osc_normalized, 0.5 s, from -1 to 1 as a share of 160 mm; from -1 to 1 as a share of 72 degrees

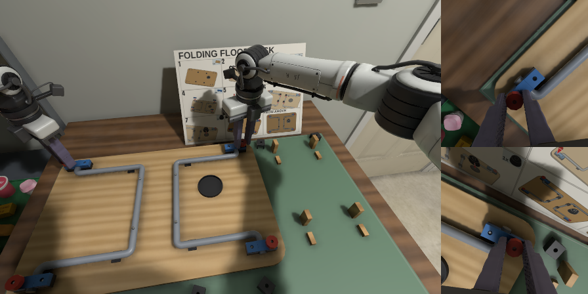R 589 -145 60, 0 1 -100, 31 -95 -1, 26. L 587 379 61, 0 0 -100, -60 -80 0, 26. Base. Camera 148 -11 540, 66 -10 -74, -14 -99 0

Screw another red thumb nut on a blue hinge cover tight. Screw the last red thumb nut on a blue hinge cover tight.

[-0.001, 0.000, 0.000, 0.000, 0.000, -0.695, 0.72, 0.000, 0.000, 0.000, 0.004, 0.000, -0.696, 0.72, 0.000, 0.000, 0.000]
